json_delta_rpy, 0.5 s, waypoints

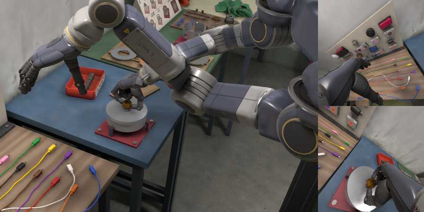R 464 -231 90, 0 0 -100, 90 -44 0, 19, tips 17 23 107, 17 70 108, 6 44 74, -10 41 65, -21 39 58. L 590 66 337, 0 0 -100, -100 0 0, 96, tips 15 12 123, 21 -106 124, 4 -106 125, -13 -107 122, -28 -104 102. Base. Camera 351 742 803, 1 -81 -58, -99 -8 9

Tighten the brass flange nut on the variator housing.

{"right": {"position": {"x": 1.7, "y": -0.3, "z": -0.1}, "rotation": {"roll": 0.3, "pitch": -0.2, "yaw": 34.0}, "grip": 0.21, "thumb": {"thumb_x": 0.9, "thumb_y": -0.6, "thumb_z": 0.1}, "index": {"index_x": 0.2, "index_y": 0.3, "index_z": -0.1}, "middle": {"middle_x": 0.0, "middle_y": 0.0, "middle_z": 0.2}, "ring": {"ring_x": 0.0, "ring_y": 0.0, "ring_z": 0.7}, "little": {"little_x": 0.0, "little_y": -0.1, "little_z": 1.8}}, "left": {"rotation": {"roll": -0.1, "pitch": -0.1, "yaw": 0.0}}, "base": {"forward": -0.4, "left": -0.5, "turn_left": 0.0}}
